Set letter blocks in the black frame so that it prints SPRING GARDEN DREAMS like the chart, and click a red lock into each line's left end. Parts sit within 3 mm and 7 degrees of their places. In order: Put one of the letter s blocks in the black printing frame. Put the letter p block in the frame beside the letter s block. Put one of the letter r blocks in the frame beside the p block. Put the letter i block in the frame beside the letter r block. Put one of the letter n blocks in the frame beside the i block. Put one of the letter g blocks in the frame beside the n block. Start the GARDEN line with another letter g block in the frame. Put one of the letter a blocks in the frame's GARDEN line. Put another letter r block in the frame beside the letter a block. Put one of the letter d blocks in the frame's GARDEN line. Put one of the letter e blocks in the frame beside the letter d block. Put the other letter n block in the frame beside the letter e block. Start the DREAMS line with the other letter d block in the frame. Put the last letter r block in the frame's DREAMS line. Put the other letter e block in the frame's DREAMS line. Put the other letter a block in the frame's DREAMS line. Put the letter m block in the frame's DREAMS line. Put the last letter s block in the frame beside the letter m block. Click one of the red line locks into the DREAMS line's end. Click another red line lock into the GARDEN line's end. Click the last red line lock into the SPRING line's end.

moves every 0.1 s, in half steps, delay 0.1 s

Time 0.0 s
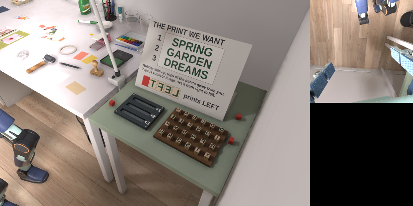C544 R350581339500600500523500597138e295479400

hold
B502499501
B506496503
B513492507
B520488511
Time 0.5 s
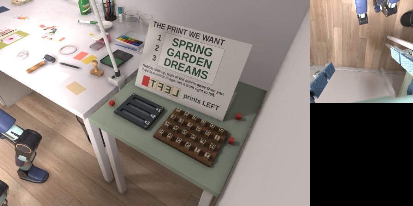C544 R352581338500600500522500597138e296479399

B527484514
B533481517
B538478520
B543476523
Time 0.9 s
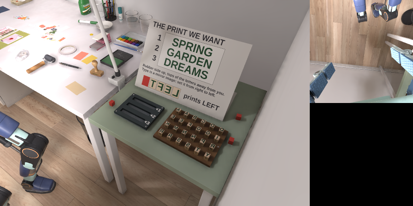C544 R365581331500600500518500598138e305479390

B548473525
B553470527
B556468529
B557467530
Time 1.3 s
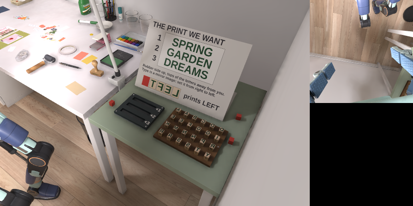C544 R389581320500600500510500599138e324479375

B560466532
B562465533
B563464533
B562465532
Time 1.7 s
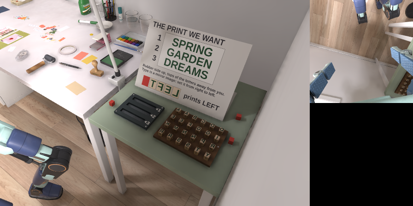C544 R419581310500600500500500600138e348479359

B561466532
B560467532
B556468529
B554469528
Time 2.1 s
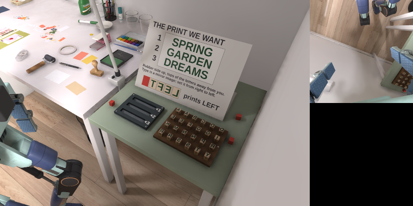C544 R449581303499600500491500600138e375479344

B550471526
B546474524
B541477522
B536480519
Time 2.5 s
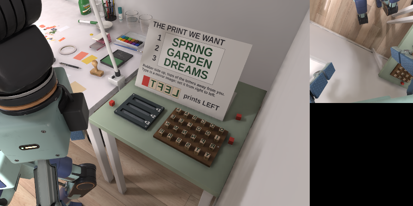C544 R474581299500600500483500599138e398479334

B529483515
B523486512
B517489509
B510494506
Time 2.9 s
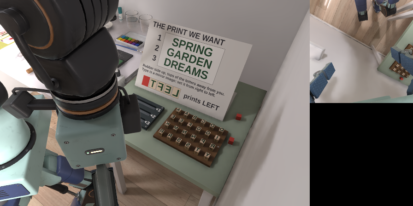C544 R489581297499600500479500598138e413479329

hold
hold
hold
hold
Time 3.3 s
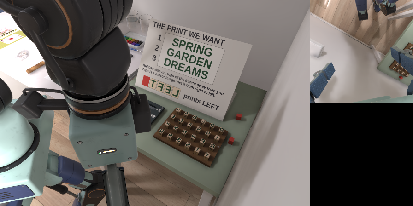C544 R491581297500600500478500598138e415479328

hold
R501502503500498500460
R504508509500492500460
R510518521500484500460
R519530537500470500460
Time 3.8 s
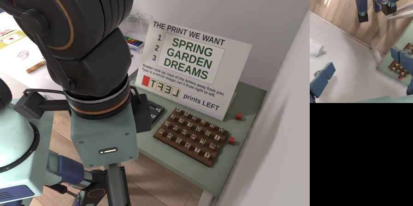C544 R491582298500600500476500597133e416479328

R527544552500456500460
R532558568500440500460
R537568580501428498460
R541570586501422498460
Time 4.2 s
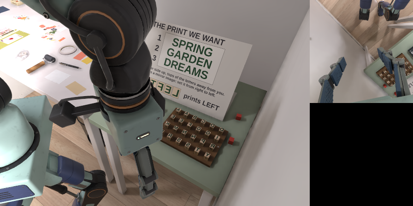C544 R496591309499600500446500584079e422479327

R541572586500422500464
R541572586501422498500
R543572587501420498500
R542570585501422498500
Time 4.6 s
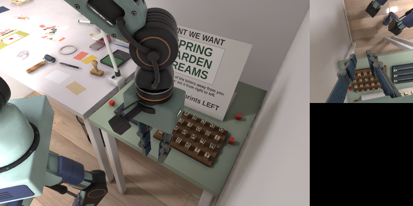C544 R505607328499600500408499539028e438481328

R543574587501420498500
R545574588501420498500
R542572589501420498500
R543572587501420498500
